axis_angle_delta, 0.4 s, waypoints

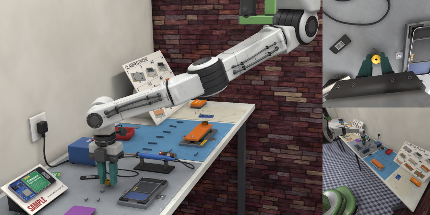R 845 345 849, 0 0 -100, -100 0 0, 26. Base. Camera 190 1523 1448, 35 -90 -27, -93 -36 -4

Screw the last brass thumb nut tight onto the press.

position: -1.1 -3.5 7.1; rotation: -0.79 0.13 0.60 0.1; gripper: 0.0
